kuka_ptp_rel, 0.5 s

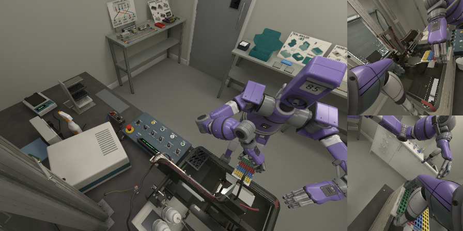R joints 93 38 -34 115 91 -96 -12, 443 -89 1103, 9 -1 -100, 20 98 0, 80, tips 16 0 125, 23 95 126, 6 95 126, -11 43 56. L joints 106 41 -44 101 86 -83 3, 536 98 1165, 11 -13 -99, -61 78 -17, 96, tips 15 12 123, 21 -106 124, 4 -106 125, -13 -107 122. Torso joints 420. Base. Camera 930 -317 1855, -59 -25 -77, -45 89 5

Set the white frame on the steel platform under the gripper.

R: PTP_REL {A1 -0.60, A2 -1.24, A3 -1.68, A4 -8.96, A5 -3.96, A6 1.86, A7 -9.72}
R: GRIP(65.7)
